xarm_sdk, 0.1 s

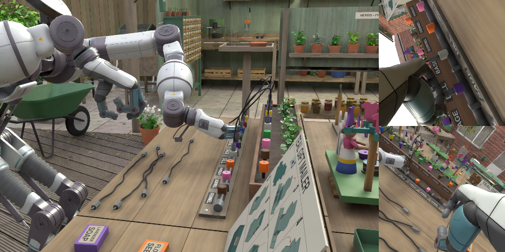R 640 -430 237, 0 0 -100, 99 17 0, 9, tips 24 37 134, 26 80 136, 9 54 93. L 914 -5 89, 79 58 -21, -60 80 0, 0, tips 24 -50 133, 28 -64 135, 9 -56 80. Base. Camera 1029 -1326 499, -21 94 -28, 98 22 -1
right.set_servo_cartesian([640.5, -430.2, 236.7, -180.0, -0.1, 99.8])
right.set_gripper_position(66)
right.move_thumb(24.1, 37.3, 133.8)
right.move_index(25.9, 79.8, 135.6)
right.move_middle(8.8, 54.0, 92.6)
left.set_servo_cartesian([914.2, -5.5, 89.3, -178.9, 77.7, -142.4])
left.set_gripper_position(0)
left.move_thumb(24.4, -49.5, 132.7)
left.move_index(28.0, -64.3, 134.6)
left.move_middle(9.0, -55.5, 79.7)
base.move(0.0, 0.0, 0.0)

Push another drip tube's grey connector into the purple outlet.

right.set_servo_cartesian([641.3, -425.4, 236.8, -180.0, -0.1, 100.0])
right.set_gripper_position(69)
right.move_thumb(24.0, 37.4, 133.8)
right.move_index(25.6, 80.1, 135.5)
right.move_middle(8.8, 54.0, 92.7)
left.set_servo_cartesian([910.4, -7.2, 89.7, -179.8, 78.1, -143.3])
left.set_gripper_position(21)
left.move_thumb(24.4, -39.1, 133.1)
left.move_index(26.5, -77.4, 135.0)
left.move_middle(9.0, -55.4, 88.6)
